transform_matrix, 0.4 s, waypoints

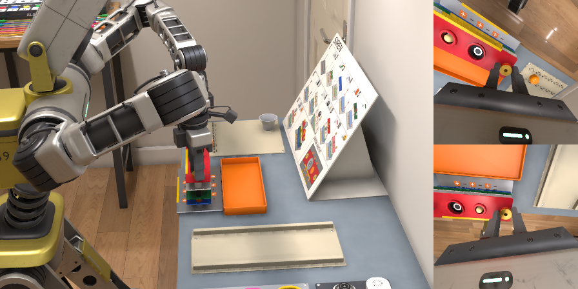R 343 -11 100, 0 0 -100, 25 -97 0, 25. L 352 159 99, 0 0 -100, -24 97 0, 25. Base. Camera 306 -1413 912, 5 88 -47, 100 -8 -5
right matrix: 0.968 0.249 0.003 0.343 0.249 -0.968 0.000 -0.011 0.003 0.001 -1.000 0.100; gripper: 0.025
left matrix: -0.971 -0.241 -0.004 0.352 -0.241 0.971 -0.003 0.159 0.005 -0.002 -1.000 0.099; gripper: 0.025
base: 0.000 0.000 0.000

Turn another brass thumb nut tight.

right matrix: 0.746 -0.665 0.002 0.343 -0.665 -0.746 -0.002 -0.011 0.003 0.001 -1.000 0.099; gripper: 0.017
left matrix: -0.742 0.670 -0.004 0.352 0.670 0.742 -0.003 0.159 0.001 -0.004 -1.000 0.098; gripper: 0.018
